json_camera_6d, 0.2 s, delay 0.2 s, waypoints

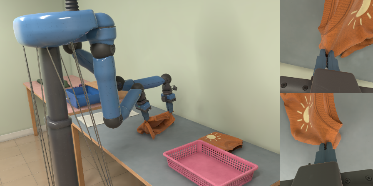R 43 161 1790, 26 83 50, 66 22 -71, 3. L 207 119 1905, 17 94 30, -60 -14 79, 7. Base. Camera 759, -6 -97 -25
{"right": {"position": [0.043, 0.161, 1.790], "rotation": [0.702, -0.513, 0.494, 0.665, 0.223, -0.713], "gripper": 0.003}, "left": {"position": [0.207, 0.119, 1.905], "rotation": [-0.783, 0.308, -0.540, -0.600, -0.143, 0.787], "gripper": 0.007}, "base": [0.000, 0.000, 0.000]}

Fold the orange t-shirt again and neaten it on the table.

{"right": {"position": [0.049, 0.128, 1.769], "rotation": [0.683, -0.586, 0.436, 0.691, 0.327, -0.644], "gripper": 0.001}, "left": {"position": [0.211, 0.084, 1.888], "rotation": [-0.759, 0.390, -0.522, -0.600, -0.106, 0.793], "gripper": 0.006}, "base": [0.000, 0.000, 0.000]}
